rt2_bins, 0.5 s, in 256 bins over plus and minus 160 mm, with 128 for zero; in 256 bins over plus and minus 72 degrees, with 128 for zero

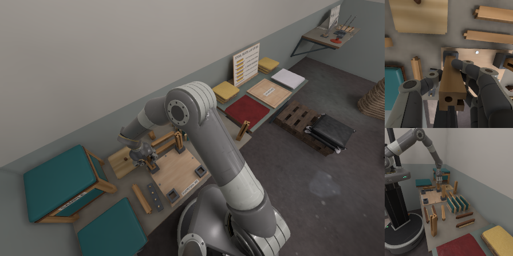R 217 543 179, -1 -1 -100, 85 -52 0, 28, tips 0 -23 176, 30 14 175, 0 29 178, -30 14 175. Base. Head 19 55. Camera 9 181 962, 55 18 -82, 32 -95 0

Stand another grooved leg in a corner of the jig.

0 128 128 122 128 128 128 209 128 118 131 128 129 128 128 143 133 128 129 128 128 128 128 128 128
